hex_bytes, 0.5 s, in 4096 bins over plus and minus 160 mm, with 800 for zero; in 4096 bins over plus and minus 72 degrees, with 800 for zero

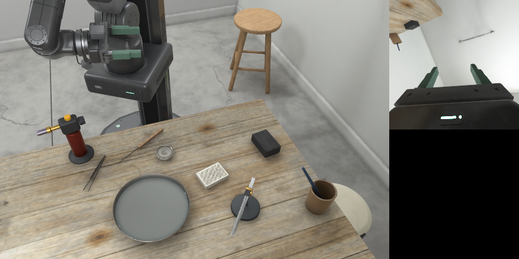R -160 469 776, 99 7 15, -13 -19 97, 80. Camera 709, 0 72 69, 100 0 0

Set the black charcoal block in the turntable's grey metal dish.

8F05EBB1385F9425E3587
